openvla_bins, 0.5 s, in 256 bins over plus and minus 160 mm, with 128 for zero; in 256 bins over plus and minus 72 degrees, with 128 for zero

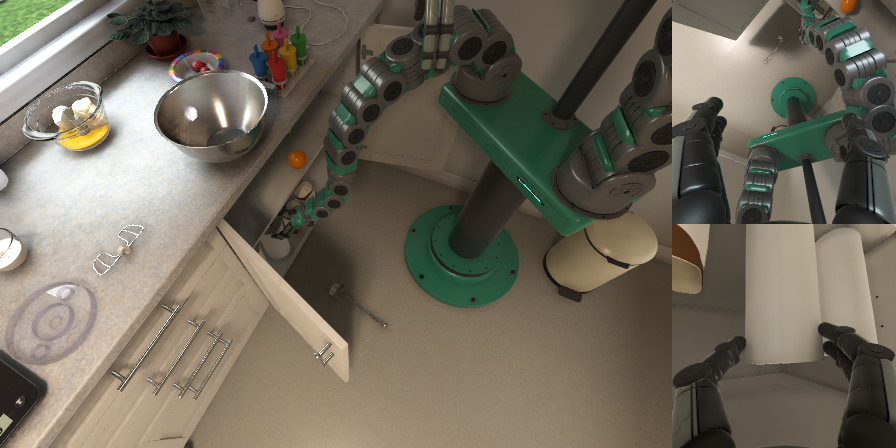R -237 6 1371, -80 32 52, 2 87 -50, 82, tips 0 -51 146, 12 45 147, -12 52 147. L 153 -320 578, 4 50 87, -3 -87 50, 126, tips 0 75 145, 12 -74 147, -12 -74 147. Camera 1395, -4 -50 -87

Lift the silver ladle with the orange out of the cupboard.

130 129 130 128 128 128 166 128 119 128 128 133 128 128 137 127 128 128 128 128 128 128 255 128 128 128 128 128 128 128 128 128
